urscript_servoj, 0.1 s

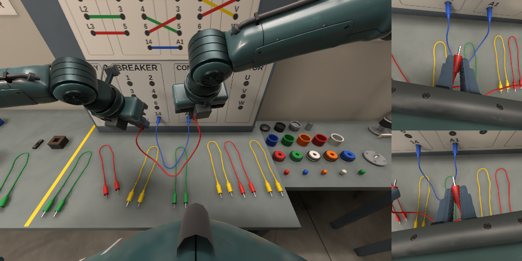R joints 123 17 -110 112 85 -64 84, 455 4 225, 49 12 -86, 22 -98 -1, 12. L joints 106 56 -102 126 75 -64 64, 455 155 188, 46 -22 -86, -23 -97 13, 12. Torso joints 361. Base. Head 0 44. Camera 111 0 493, 72 0 -69, 0 -100 0
servoj([2.1435, 0.3049, -1.9255, 1.9533, 1.4846, -1.1213, 1.4649]) # right
rq_move(227) # right
servoj([1.8520, 0.9742, -1.7766, 2.2042, 1.3105, -1.1253, 1.1197]) # left
rq_move(226) # left
set_torso([0.361])
set_base([0.000, 0.000, 0.0000])
set_head([0.0003, 0.7673])

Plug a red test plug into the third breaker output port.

servoj([2.0943, 0.1649, -1.9462, 1.6890, 1.5232, -1.1728, 1.5023]) # right
rq_move(254) # right
servoj([1.7965, 0.8777, -1.7894, 2.0356, 1.2415, -1.0877, 1.2715]) # left
rq_move(255) # left
set_base([0.000, 0.000, 0.0001])
